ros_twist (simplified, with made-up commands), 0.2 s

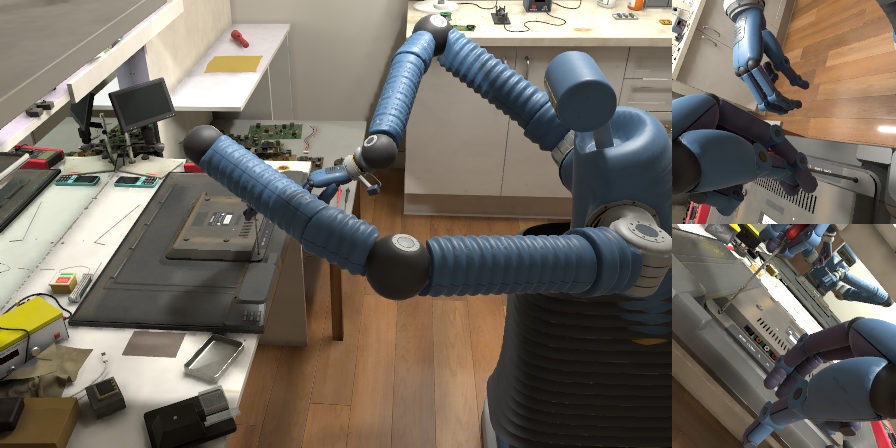R 766 -14 87, 34 4 -94, 93 13 34, 35, tips 15 17 144, 24 66 142, 7 66 142, -8 32 70. L 898 117 170, 13 -11 -99, 63 78 -1, 0, tips 15 -49 143, 23 -36 139, 5 -46 142, -9 -36 58. Camera 533 1428 952, 10 -85 -52, -99 -10 -3

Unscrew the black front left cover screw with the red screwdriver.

right_twist: {linear: {x: 0.000, y: 0.001, z: 0.000}, angular: {x: 0.00, y: 0.00, z: 0.00}}
right_gripper: {position: 0.035}
right_thumb: {thumb_x: 0.000, thumb_y: 0.000, thumb_z: 0.000}
right_index: {index_x: 0.000, index_y: 0.000, index_z: 0.000}
right_middle: {middle_x: 0.000, middle_y: 0.000, middle_z: 0.000}
right_ring: {ring_x: 0.000, ring_y: 0.000, ring_z: 0.000}
left_twist: {linear: {x: -0.010, y: 0.005, z: -0.001}, angular: {x: 0.02, y: 0.01, z: 0.33}}
left_gripper: {position: 0.000}
left_thumb: {thumb_x: 0.000, thumb_y: 0.000, thumb_z: 0.000}
left_index: {index_x: 0.000, index_y: 0.000, index_z: 0.000}
left_middle: {middle_x: 0.000, middle_y: 0.000, middle_z: 0.000}
left_ring: {ring_x: 0.000, ring_y: 0.000, ring_z: 0.000}
